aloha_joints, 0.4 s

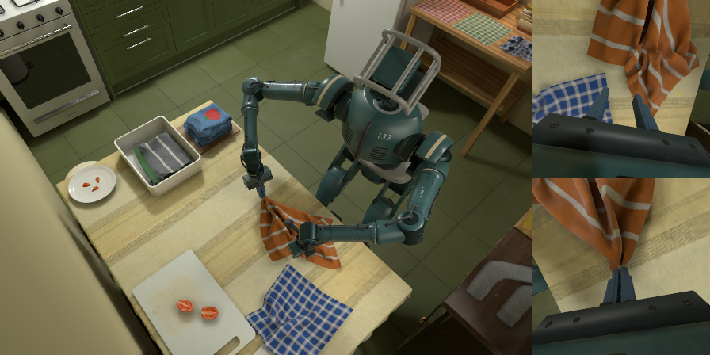R joints 68 66 -86 111 88 -64 -30, 411 -242 805, 4 30 -95, 96 -29 -5, 3. L joints 95 18 -107 72 109 -75 -58, 521 61 874, -11 -13 -99, -95 31 6, 42. Torso joints 347. Base. Camera 1049 370 2180, -42 -39 -82, -69 73 1
[1.660, 0.317, -1.865, 1.265, 1.903, -1.312, -1.008, 0.38, 1.193, 1.144, -1.509, 1.929, 1.529, -1.120, -0.532, 0.02, 0.347, 0.000, 0.000, 0.000]

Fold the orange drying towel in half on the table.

[1.660, 0.317, -1.865, 1.265, 1.903, -1.312, -1.009, 0.38, 1.193, 1.144, -1.509, 1.929, 1.529, -1.120, -0.531, 0.03, 0.347, 0.001, -0.065, -0.061]
